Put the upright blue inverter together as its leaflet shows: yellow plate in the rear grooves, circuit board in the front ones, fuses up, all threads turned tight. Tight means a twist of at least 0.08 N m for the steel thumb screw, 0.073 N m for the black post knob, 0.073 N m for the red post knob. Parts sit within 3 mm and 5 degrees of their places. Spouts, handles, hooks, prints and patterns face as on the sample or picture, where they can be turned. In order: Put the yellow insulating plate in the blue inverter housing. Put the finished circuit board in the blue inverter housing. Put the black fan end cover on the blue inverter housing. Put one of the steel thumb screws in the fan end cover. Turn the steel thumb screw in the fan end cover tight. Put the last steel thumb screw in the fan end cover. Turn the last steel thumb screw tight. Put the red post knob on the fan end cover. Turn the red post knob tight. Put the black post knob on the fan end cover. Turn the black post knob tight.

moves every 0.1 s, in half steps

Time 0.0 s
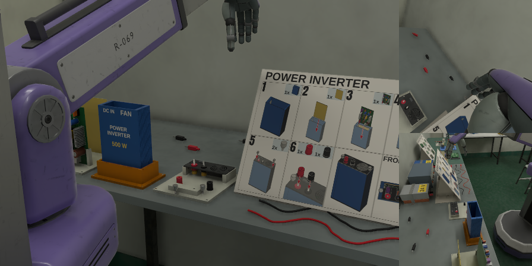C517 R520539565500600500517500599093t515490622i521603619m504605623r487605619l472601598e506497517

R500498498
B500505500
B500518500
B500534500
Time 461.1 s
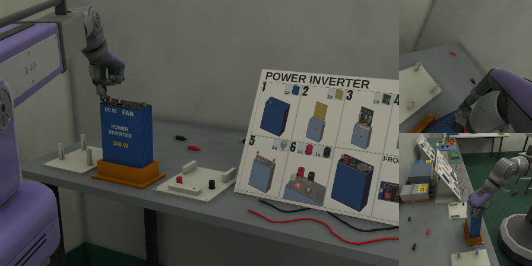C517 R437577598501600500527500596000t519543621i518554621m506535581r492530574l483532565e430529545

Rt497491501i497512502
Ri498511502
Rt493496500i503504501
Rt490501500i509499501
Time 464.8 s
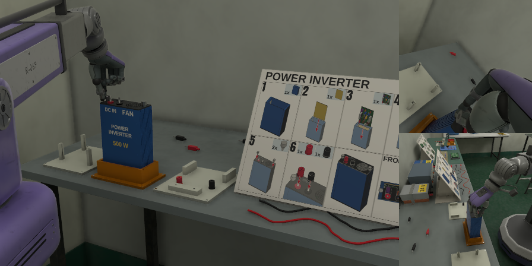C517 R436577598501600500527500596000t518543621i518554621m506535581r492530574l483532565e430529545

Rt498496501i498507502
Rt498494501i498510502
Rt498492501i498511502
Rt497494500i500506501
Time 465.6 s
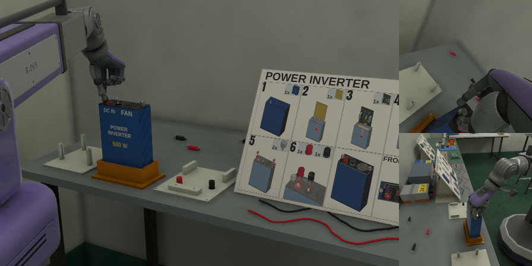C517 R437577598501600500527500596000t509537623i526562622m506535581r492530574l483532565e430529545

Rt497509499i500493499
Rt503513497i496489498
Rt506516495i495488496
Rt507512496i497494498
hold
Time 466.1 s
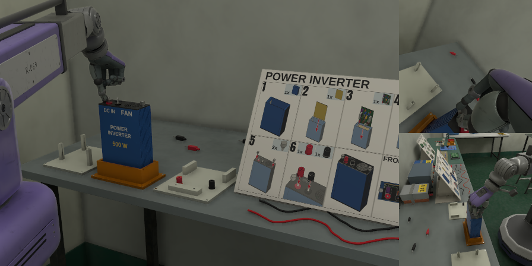C517 R437577598501600500527500596000t512539624i523555621m506536581r492530574l483532565e430529545

Ri497494498
Rt506512495
Rt506513494i497493497
Rt505513494i497492498
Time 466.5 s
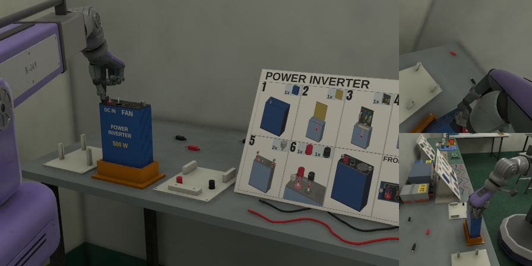C517 R436577598501600500527500596000t517541622i520556621m506535581r492530574l483532565e430529545

Rt503512494
Rt502510495
hold
Rt498495501i498509502
Rt498492501i498512502
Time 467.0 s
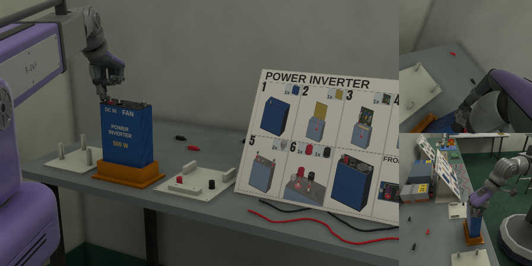C517 R437577598501600500527500596000t518542621i518555621m506535581r492530574l483532565e430529545

Rt497492501
Rt494495500i502505501
Rt490500500i507500501
Rt488504500i510496500
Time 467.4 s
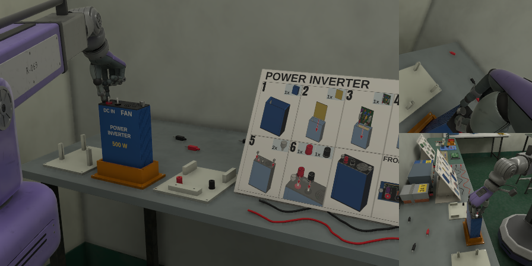C517 R437577598501600500527500596001t512535622i519566623m506535581r492530574l483532565e431529545

Rt490506500i509495499
Rt495508499i503493499
Rt501512497i497490497
Rt505515496i494487497
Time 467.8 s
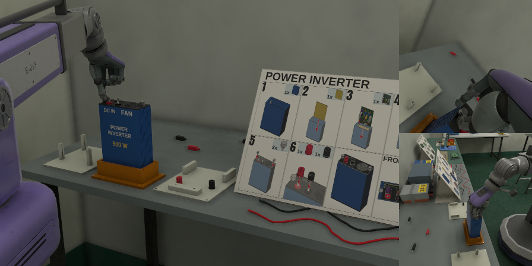C517 R437577598501600500527500596000t510538624i526557622m506536581r492530574l483532565e430529545

Rt507512497i496492498
hold
Rt506512496i498495498
Rt506512495i497494498
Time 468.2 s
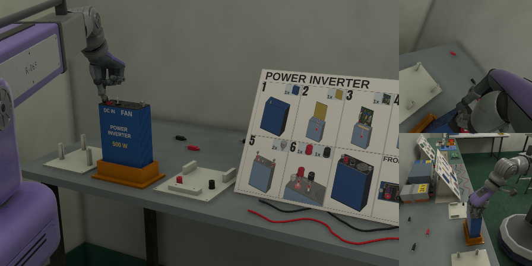C517 R437577598501600500527500596000t512539624i523555621m506536581r492530574l483532565e430529545

Rt506513494
Rt507513494i497493498
Rt505513494i497493498
hold
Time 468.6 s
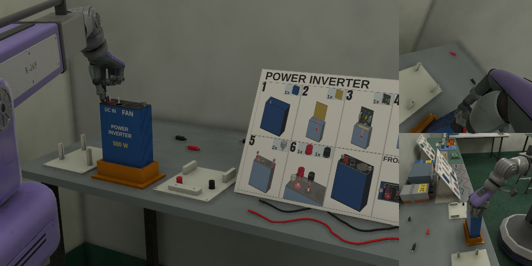C517 R437577598501600500527500596000t518542622i519554621m506535581r492530574l483532565e430529545

hold
Rt498496501i498508502
Rt498493501i498511502
Rt498492500i498512502
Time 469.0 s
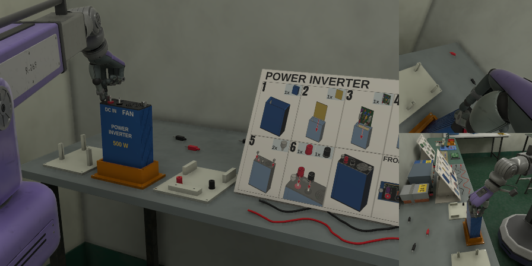C517 R437577598501600500527500596000t518540622i516560622m506535581r492530574l483532565e430529545

Rt496494500i501506501
Rt492499500i506501501
Rt489503500i510497500
Rt489506500i510495499
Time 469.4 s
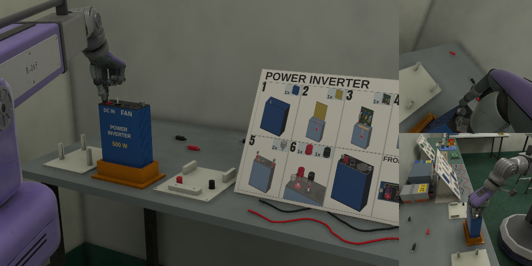C517 R437577598501600500527500596000t511535622i522565623m506535581r492530574l483532565e430529545

Rt493507500i505494499
Rt498510498i499492498
Rt504514496i495488497
Rt506516495i495488496
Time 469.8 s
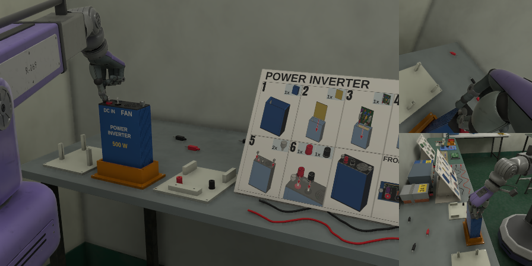C517 R437577598501600500527500596000t510539623i525555621m506536581r492530574l483532565e430529545

Rt507511497i497494498
Ri497495498
Rt506512495
Ri497494498
Rt506513494i497493498
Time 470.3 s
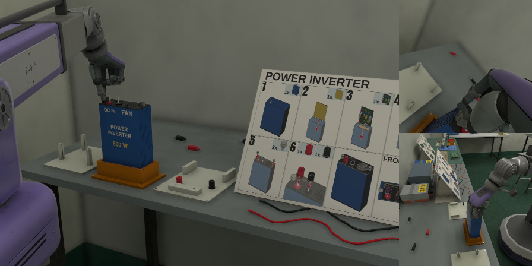C517 R437577598501600500527500596000t515540623i521556621m506536581r492530574l483532565e430529545

Ri497493497
Rt503511494
Rt502510495i499493498
hold
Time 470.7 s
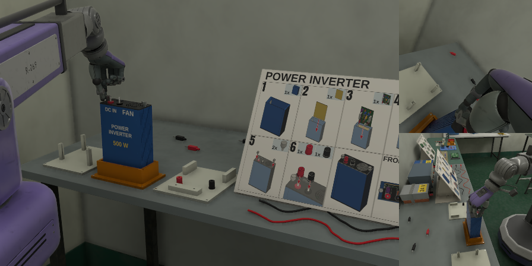C517 R437577598501600500527500596000t518543621i518555621m506535581r492530574l483532565e430529545

Rt498494501i498509502
Rt498491501i498512502
Rt497492501
Rt493496500i503504501
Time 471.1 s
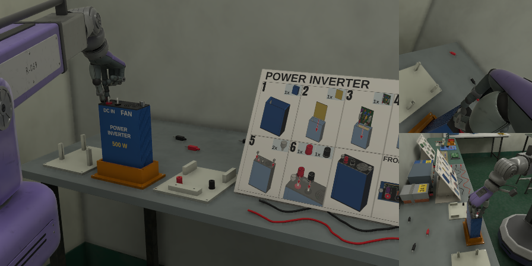C517 R437577598501600500527500596000t517536622i516565623m506535581r492530574l483532565e431529545

Rt489501500i508499500
Rt488504500i510496500
Rt491506500i507494499
Rt496508499i502493498
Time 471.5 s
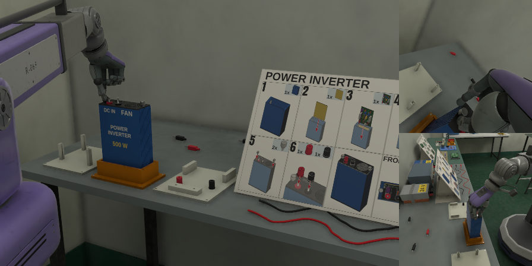C517 R437577598501600500527500596000t509537623i526562623m506535581r492530574l483532565e430529545

Rt502512497i497489497
Rt505515496i495488497
Rt507511497i497493498
Rt506511497i497495499
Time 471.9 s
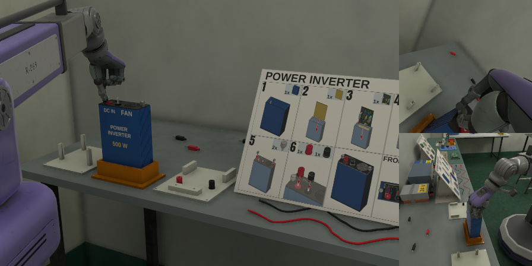C517 R437577598501600500527500596000t511539623i523555621m506536581r492530574l483532565e430529545

Rt506512496
Rt506512495i497494498
Rt507513494i497494498
hold
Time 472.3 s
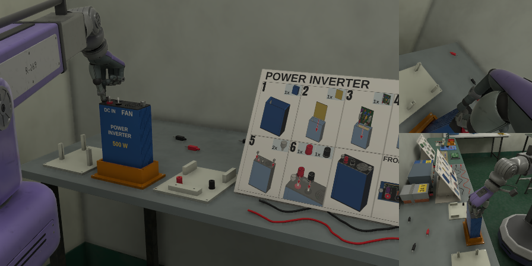C517 R436577598501600500527500596000t516540623i520555621m506536581r492530574l483532565e430529545

Rt504512494i498494498
hold
Rt502510495i499494498
Rt498496501i498508502
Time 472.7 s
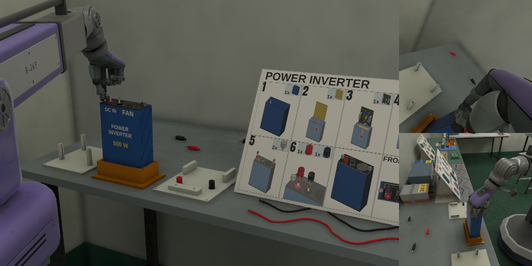C517 R437577598501600500527500596000t518543621i518554621m506535581r492530574l483532565e430529545

Rt498493501i497512502
Rt498492501i498512502
Rt495495500i501506501
Rt491499500i507500501
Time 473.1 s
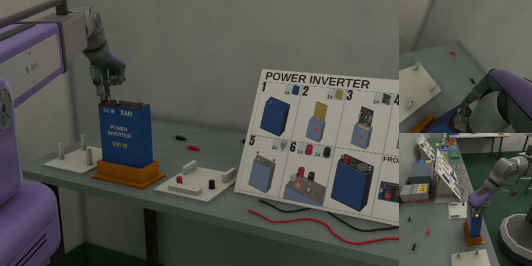C517 R437577598501600500527500596000t516535622i516566623m506535581r492530574l483532565e431529545

Rt488503500i510496500
Rt489506500i509495499
Rt494507499i504494498
Rt500511498i498491498
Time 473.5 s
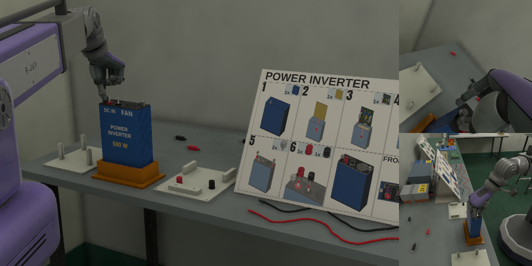C517 R436577598501600500527500596000t509537623i527560622m506536581r492530574l483532565e430529545

Rt505515496i495488497
Rt507512497i496492498
hold
Rt506511496i498495498
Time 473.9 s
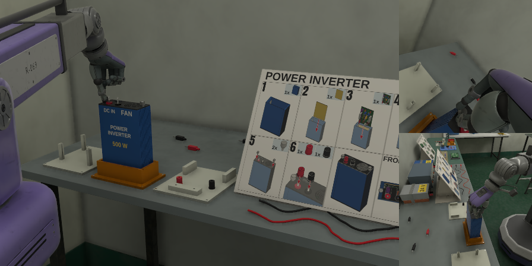C517 R437577598501600500527500596000t512539624i523555621m506536581r492530574l483532565e430529545

Rt506512495i497494498
Rt506512495
Rt506513494i497492497
Ri497492497
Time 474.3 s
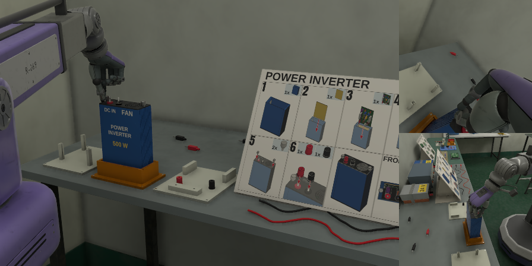C517 R436577598501600500527500596000t518542622i520555621m506535581r492530574l483532565e430529545

Ri497492497
Rt501510495
Rt499509496
Rt498504498i500499500
Rt498495500i499508502
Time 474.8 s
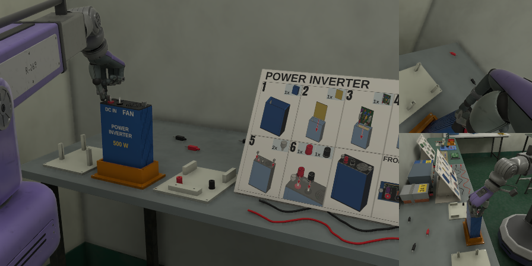C517 R437577598501600500527500596000t518543621i517555621m506535581r492530574l483532565e430529545

Rt498491501i498512502
hold
hold
Ri500501500
Rt499499500
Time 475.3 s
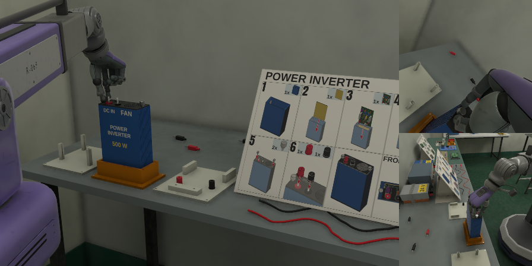C517 R437577598501600500527500596001t516534622i515566623m506535581r492530574l483532565e431529545

Rt500499500
Rt500498500i500499500m500501503r500501502l500500503
Rt499497500i500498500r499501504l500500505
Rt499500500i500501500m500501505l500500506
Rt499504500i500499500
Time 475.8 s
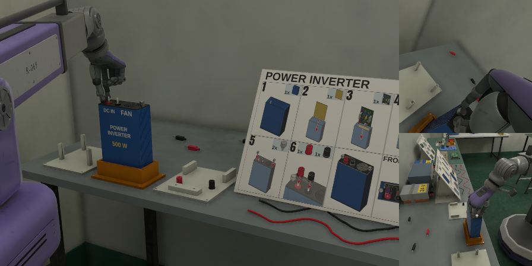C517 R437577598501600500527500596003t515533622i515565623m506536585r491531579l482532570e430529545

Rt500505500i501496500
Rt500505500
Rt500504500i500495499r500500499
Rt500504500i499500500
Rt500503498i500496499r500500498l500501500
Rt501507496i501491498m500499497r500499496l500500498
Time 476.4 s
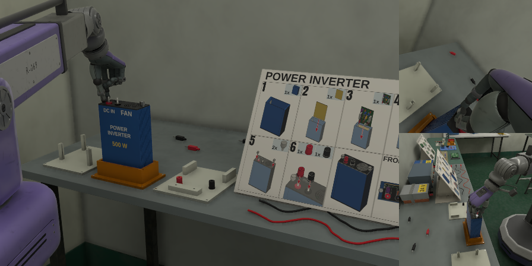C517 R437577598501600500527500596000t515538622i516562622m506536587r491531579l482532570e430529545

Rt501511495i502486497m500498496l501499496
Rm500498496r500499496
Ri502488497m500498496r500499496l502500496
Rm500498496r500499496l502500496
